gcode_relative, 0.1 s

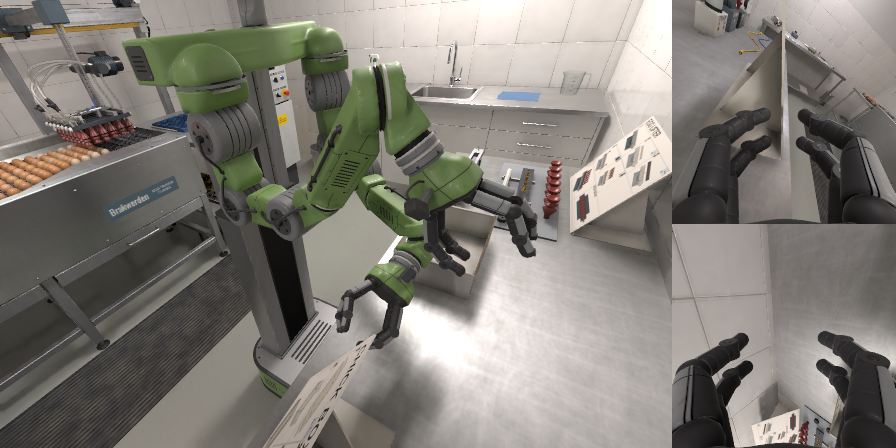R 628 -236 343, 67 1 -74, -74 0 -67, 77, tips 19 -47 147, 18 46 147, -18 47 147, -18 -47 147. L 461 -333 157, -17 -94 -30, -87 0 50, 29, tips 18 23 146, 18 -23 146, -18 -23 146, -18 23 146. Base. Camera 634 -604 623, -47 67 -57, 84 53 -8

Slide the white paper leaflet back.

T2 G91 G1 X0.0 Y0.0 Z0.0 A0.0 B0.0 C0.0 S29.9
